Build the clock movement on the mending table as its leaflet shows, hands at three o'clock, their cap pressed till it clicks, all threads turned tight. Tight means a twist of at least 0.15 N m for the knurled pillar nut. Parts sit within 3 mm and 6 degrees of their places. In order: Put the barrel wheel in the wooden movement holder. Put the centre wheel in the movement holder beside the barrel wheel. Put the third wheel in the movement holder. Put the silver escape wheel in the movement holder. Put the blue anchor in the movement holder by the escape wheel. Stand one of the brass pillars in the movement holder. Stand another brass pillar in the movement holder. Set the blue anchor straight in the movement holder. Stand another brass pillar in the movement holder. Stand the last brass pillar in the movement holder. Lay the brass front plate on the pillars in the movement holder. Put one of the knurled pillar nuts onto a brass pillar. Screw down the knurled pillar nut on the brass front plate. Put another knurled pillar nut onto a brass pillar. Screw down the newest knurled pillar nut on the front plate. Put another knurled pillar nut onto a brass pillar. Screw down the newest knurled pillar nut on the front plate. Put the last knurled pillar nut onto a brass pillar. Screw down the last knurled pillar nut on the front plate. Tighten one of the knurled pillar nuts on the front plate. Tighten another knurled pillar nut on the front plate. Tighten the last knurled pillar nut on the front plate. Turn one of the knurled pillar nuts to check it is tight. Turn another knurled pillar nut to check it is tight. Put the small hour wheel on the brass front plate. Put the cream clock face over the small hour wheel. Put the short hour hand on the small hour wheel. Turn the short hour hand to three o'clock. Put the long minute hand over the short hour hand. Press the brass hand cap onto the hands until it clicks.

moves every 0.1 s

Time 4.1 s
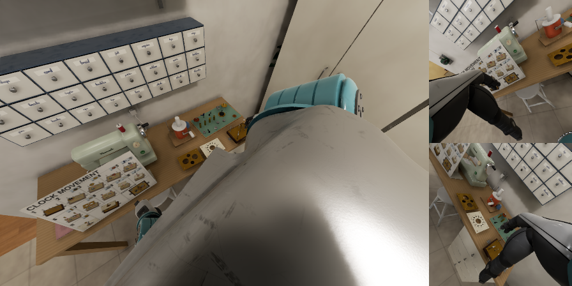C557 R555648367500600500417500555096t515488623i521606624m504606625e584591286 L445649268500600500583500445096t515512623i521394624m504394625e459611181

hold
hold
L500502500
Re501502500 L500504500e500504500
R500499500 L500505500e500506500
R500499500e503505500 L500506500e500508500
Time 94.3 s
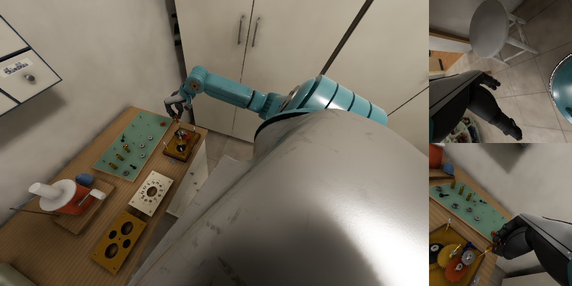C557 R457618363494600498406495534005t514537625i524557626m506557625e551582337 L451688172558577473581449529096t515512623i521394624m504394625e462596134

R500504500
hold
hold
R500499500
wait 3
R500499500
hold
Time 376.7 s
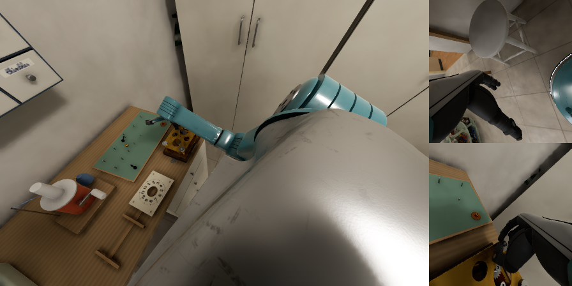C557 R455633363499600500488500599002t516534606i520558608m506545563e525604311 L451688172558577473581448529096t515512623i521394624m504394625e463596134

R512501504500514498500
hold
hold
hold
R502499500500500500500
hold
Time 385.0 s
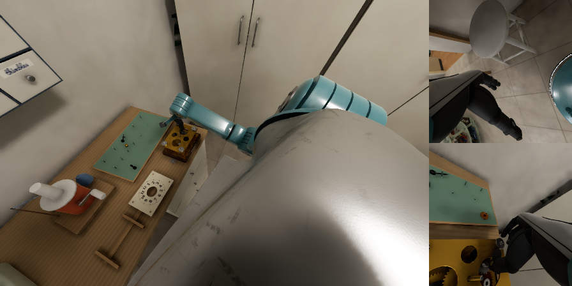C557 R457633364500600500452500588018t516523607i517571608m506543571e535602316 L451688172558577473581449529096t515512623i521394624m504394625e462596134

R500489500
R499479501m500501503
R493477504
R485483509m500500501
R473495515500499500500
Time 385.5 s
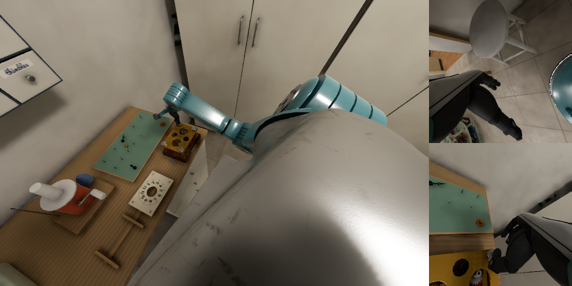C557 R452624366500600500452500588019t516523606i517571608m506544574e530600319 L450688172558577473581449529096t515512623i521394624m504394625e462596134

R464506519
R460512522500499500500
R460514522500498500500
R466518518
R474522513
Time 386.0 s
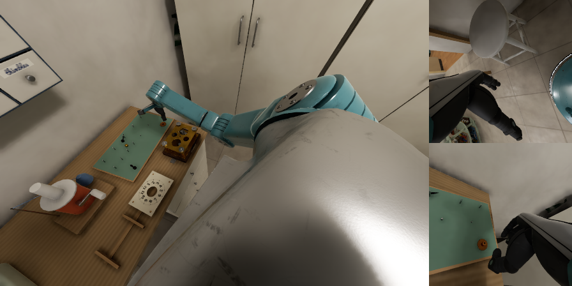C557 R433632376501600500450501587018t516523606i517571608m506544574e511593323 L451688172558577473581449529096t515512623i521394624m504394625e462596134

R485522508
R494518503
R499510501
hold
hold
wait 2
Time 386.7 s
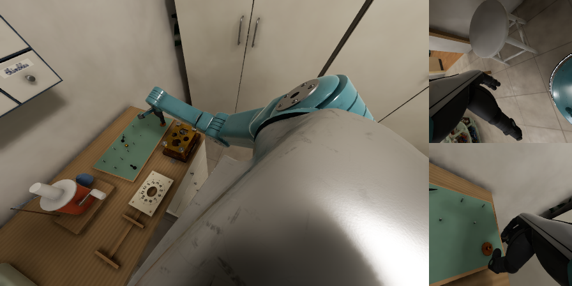C557 R430638378500600500450500587018t516523606i517571608m506544574e507592322 L451688172558577473581449529096t515512623i521394624m504394625e462596134

hold
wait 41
R499505500t501505500i500495500
R499511499
R500513499i501495500
R500513499
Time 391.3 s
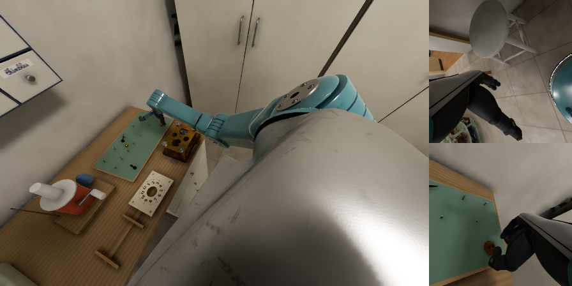C557 R430641378500600500450500587012t517528606i517566608m506544574e507592322 L451688172558577473581449529096t515512623i521394624m504394625e462596134

R500513500t500499500i500498499
R500513500t500504498i501493497m500500498
R500514500t500499500i500499500m499500500
R500513500t500503499i500496499m500500499
R500509500t500499501i499503501m500500501
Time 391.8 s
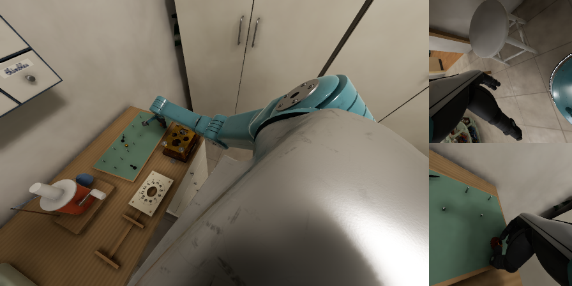C557 R430648378500600500450500587008t517529606i518563607m506543573e506593321 L451688172558577473581449529096t515512623i521394624m504394625e462596134

hold
hold
hold
Rt500502500i500498500
Rt500505500i500496500
hold
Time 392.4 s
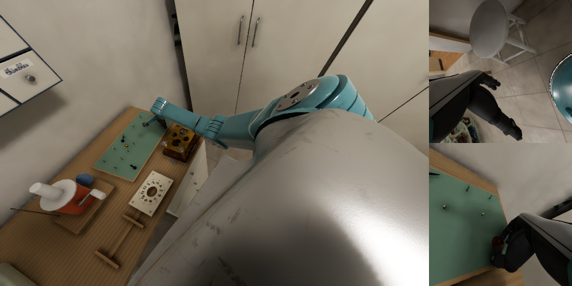C557 R430649378500600500450500587006t517532606i518562607m506543574e505593320 L451688172558577473581449529096t515512623i521394624m504394625e462596134

Ri500496500
Ri500496500
Rt500501500i500496500
Rt500502500i500495500
Rt500501500i500501500
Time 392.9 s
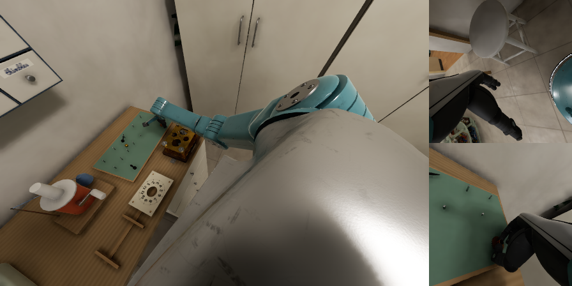C557 R430649378500600500450500587001t517535607i518558608m506543574e505593320 L451688172558577473581449529096t515512623i521394624m504394625e462596134

Ri500499499
Rt501502498i501497498m500500497
Rt501504497i501494497
Rm500500497
Rt501505498i501495498m500500497
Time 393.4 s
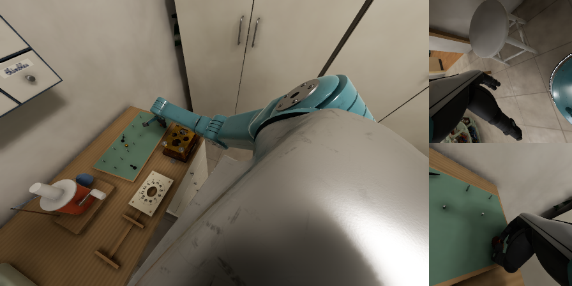C557 R430649378500600500450500587000t518535605i519557607m506544571e505593320 L451688172558577473581449529096t515512623i521394624m504394625e462596134

Rm500500497
Rm500500497
R500498500m500500497
R501487498
R504474495i500495498m500500497
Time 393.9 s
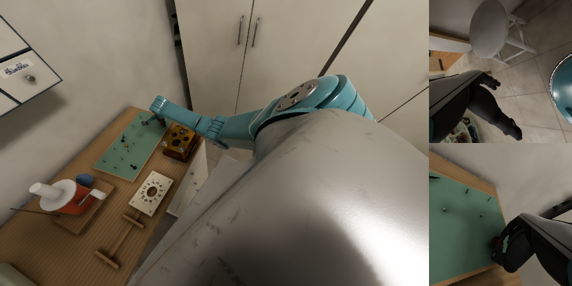C557 R430645377500600500450500587000t518535606i519557607m506544566e506593320 L451688172558577473581449529096t515512623i521394624m504394625e462596134

R514468486
R523468476499501500500m500500497
R529470470499502500500
R532472467500503499500
R533473466500503499500m500501499
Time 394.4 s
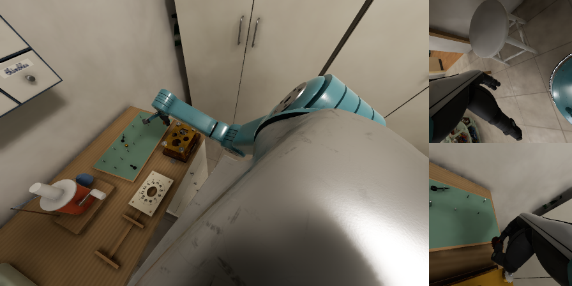C557 R444629364500600501453499588000t518535606i518557608m506544563e520600317 L451688172558577473581449529096t515512623i521394624m504394625e462596134

R532473466499502499500
R532474467499502499500e523507493
R530476468499503499500e521505494
R525485473
R519495480
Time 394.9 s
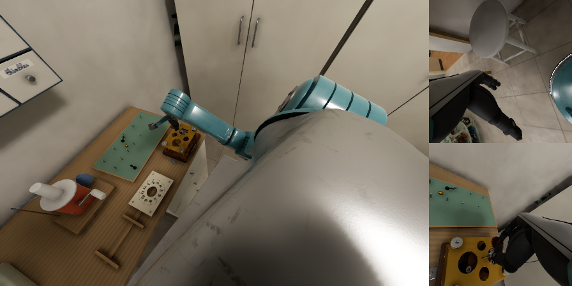C557 R459618348500600500456500590001t518535606i518557608m506545563e532604313 L450688172558577473581449529096t515512623i521394624m504394625e462596134

R512508488500501500500
R505514495500501500500
R501511498
hold
hold
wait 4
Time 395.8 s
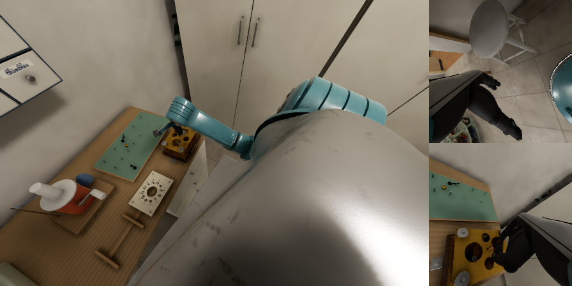C557 R461622346500600500456500590001t518535606i518557608m506545563e536605310 L450688172558577473581449529096t515512623i521394624m504394625e462596134

R500501501503500501500
R500502500505500501500
R501502500504500501500t500505498i501494497
R500502500
R500502500
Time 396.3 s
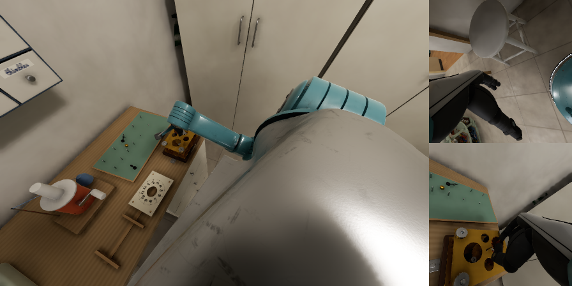C557 R461623346498600505456495590001t518535606i518557608m506545563e538606309 L450688172558577473581449529096t515512623i521394624m504394625e462596134

R500503500
R500504500
R500505500
hold
hold
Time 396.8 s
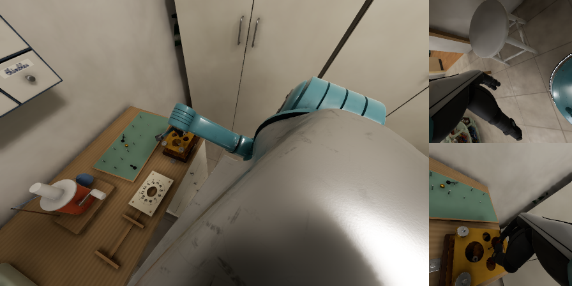C557 R461624346499600505457495590001t518535606i518557608m506545563e539606308 L450688172558577473581449529096t515512623i521394624m504394625e462596134

hold
R500510500
R500520500
R500522500
R500517500
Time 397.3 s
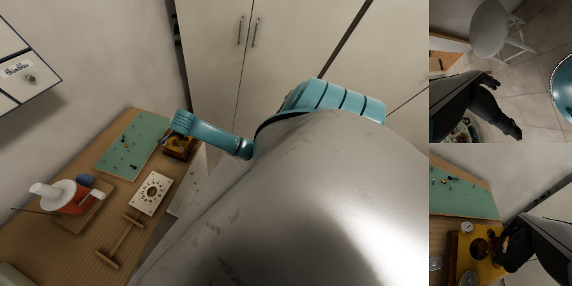C557 R461631346499600505456495590001t518535606i518557608m506545563e540607306 L450688172558577473581449529096t515512623i521394624m504394625e462596134

R500510500
hold
hold
hold
Rt500503499i500497498
Rt501500500i500499500
